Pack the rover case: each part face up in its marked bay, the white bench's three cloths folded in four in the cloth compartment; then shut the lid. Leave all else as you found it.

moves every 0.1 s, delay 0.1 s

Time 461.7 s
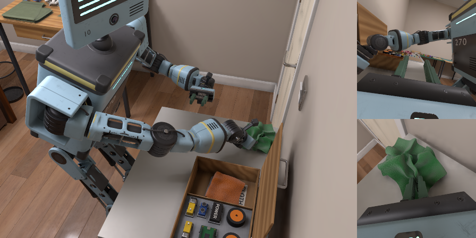C543 R578771496555574539558500418009e481708443 L515735522472474408404500529040e464740609

hold
hold
R500503500
hold
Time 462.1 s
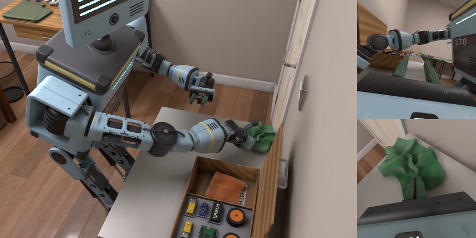C543 R578771496555574539558500418003e481708444 L515735522472474408404500529040e464740609

R499502500
hold
R500502500
R500502500499500500495
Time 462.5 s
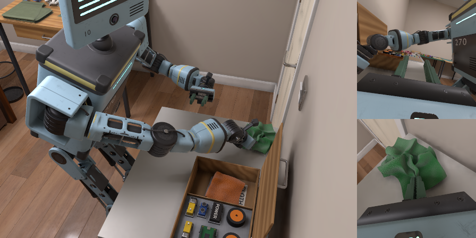C543 R578771496555574539558500418003e481708443 L515736522472474408404500529040e464740609

hold
hold
hold
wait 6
R499500499
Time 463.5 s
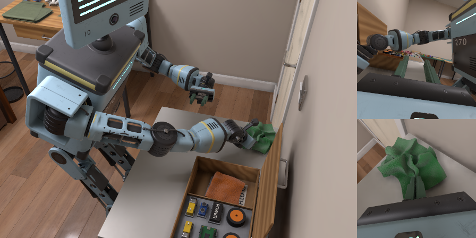C543 R578771496555574538558499418003e481708444 L515735522472474408404500529040e464740609

R498497499500500501500
R497490499
R495485499500500501500
R494483498499500502500
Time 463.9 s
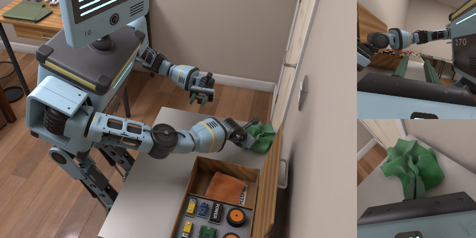C543 R577767496554575538557500418003e482706438 L515735522472474408404500529040e464740609

R494481498499500502500
R493479498499501502500
R491477497499501503500
R489474496499502504500
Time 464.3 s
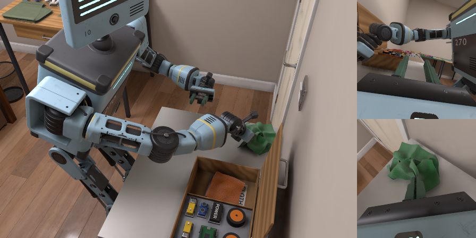C543 R574759495553577536557500418003e483703433 L515735522472474408404500529040e464740609

R487471496499504505500e503479482
R486470496498505505500e503477484
R485470495498504505500e502479486
R485470495498504505500e501480487
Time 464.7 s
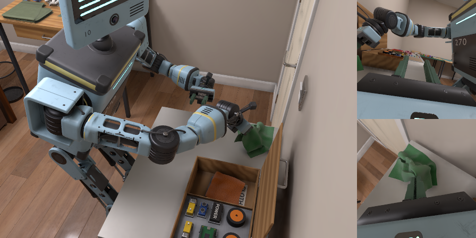C543 R567745493549582531551502414003e484692423 L515735522472474408404500529040e464740609

R486469495498504505500e501480490
R485470495498505505500e501480491
R485469495499505505500e500479492
R482470495499506506500
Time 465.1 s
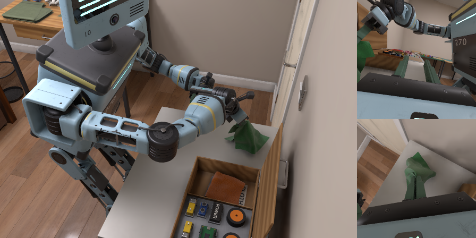C543 R560731490545586525544503410003e484683419 L515735522472474408404500529040e464740609

R479468496498507506500
R477469495498508507500
R476468495499508507500
R475469495499509507500
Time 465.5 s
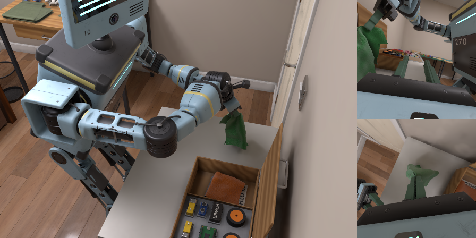C543 R552719488540590519535504406003e484676416 L515736522472474408404500529040e464740609

R475468496498509507500e497475496
R475468496498509507500
R474467496499509507500
R474468496499509507500
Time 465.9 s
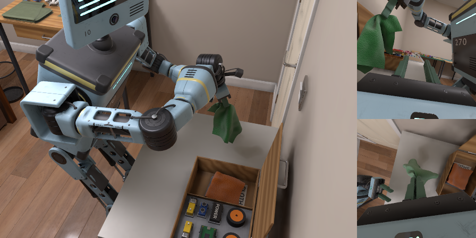C543 R539703486532594511519505402003e482664414 L515736522472474408404500529040e464740609

R475468495498509508500
R474469497499509508500
R474471499499509507500
R474474499499509507500e496481503
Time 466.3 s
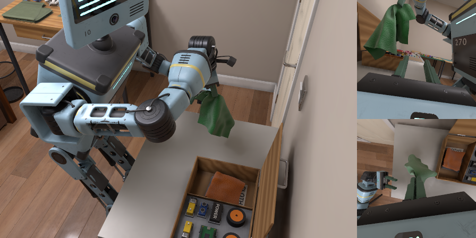C543 R527689485523597506505505400003e481656415 L515736522472474408404500529040e464740609

R473476501499510508500e496480504
R473477502500510508500e494478505
R472478502500510508500e492475503
R472476502499510507500e491474504
